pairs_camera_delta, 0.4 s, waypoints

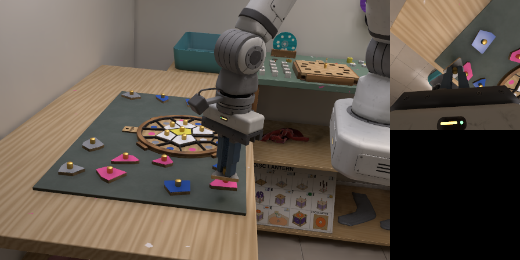R 61 72 790, -7 92 39, -69 -33 64, 11. Camera 447, 7 -92 -39

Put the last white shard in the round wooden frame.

position x=-11 y=-32 z=+68 rotation rx=-3.4 ry=+43.2 rz=+18.4 grip=-11
